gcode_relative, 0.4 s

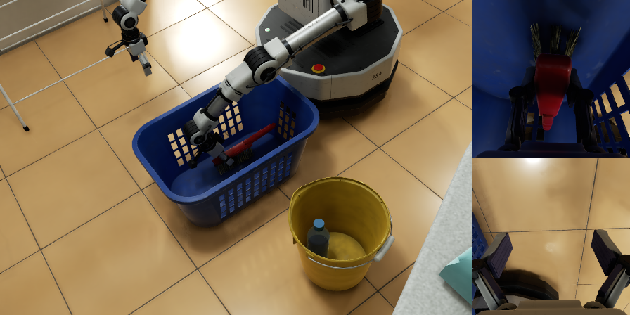R 679 -248 294, 0 0 -100, 0 -100 0, 96. L 593 134 58, -41 4 -91, 1 -100 -4, 35. Camera 1088 1188 1467, -29 -57 -77, -82 56 -11

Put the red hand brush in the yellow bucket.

T2 G91 G1 X-3.5 Y41.8 Z72.3 A0.0 B0.0 C0.0 S0.0
